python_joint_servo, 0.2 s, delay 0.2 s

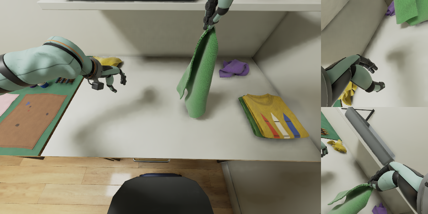R joints 111 65 -43 119 117 -117 103, 499 -105 1119, 19 6 -98, 95 24 20, 0, tips 11 36 104, 18 37 104, 3 42 105. L joints 82 77 -56 123 92 -74 63, 529 172 892, 0 0 -100, -88 48 0, 37, tips 12 -15 104, 18 -64 105, 4 -64 105. Torso joints 132. Base. Head 0 41. Camera 221 0 1221, 53 0 -85, 0 -100 0
right.servo_j([1.929, 1.137, -0.746, 2.076, 2.034, -2.051, 1.793])
right.gripper.move(0.000)
right.move_thumb(0.011, 0.036, 0.104)
right.move_index(0.018, 0.037, 0.104)
right.move_middle(0.003, 0.042, 0.105)
left.servo_j([1.434, 1.351, -0.981, 2.148, 1.597, -1.298, 1.092])
left.gripper.move(0.037)
left.move_thumb(0.012, -0.015, 0.104)
left.move_index(0.018, -0.064, 0.105)
left.move_middle(0.004, -0.064, 0.105)
torso.move(0.132)
base.move(0.000, 0.000, 0.000)
head.move(0.001, 0.722)

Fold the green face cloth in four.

right.servo_j([1.928, 1.137, -0.744, 2.076, 2.034, -2.049, 1.790])
right.move_thumb(0.019, 0.075, 0.077)
right.move_index(0.014, 0.014, 0.088)
right.move_middle(0.005, 0.028, 0.096)
left.gripper.move(0.036)
head.move(0.000, 0.722)
